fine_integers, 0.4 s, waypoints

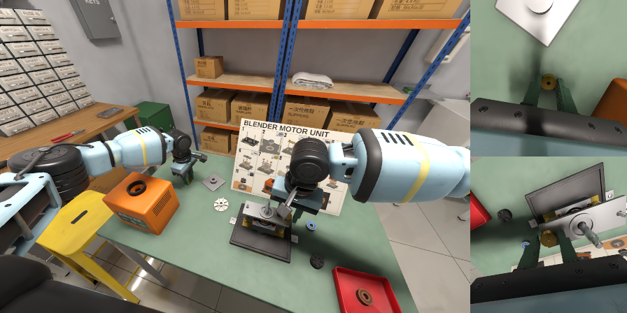R 448 -82 929, 0 -1 -100, 23 97 -1, 32. L 607 312 817, -1 0 -100, -99 15 1, 26. Base. Head 12 40. Camera 187 17 1344, 75 15 -64, 20 -98 0
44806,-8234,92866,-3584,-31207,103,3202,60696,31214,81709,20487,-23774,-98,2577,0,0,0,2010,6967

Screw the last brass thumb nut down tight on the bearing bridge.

44826,-8212,92845,10103,-29659,29,3202,60706,31228,81616,20501,-23763,-86,0,-20,-15,1,2014,6967
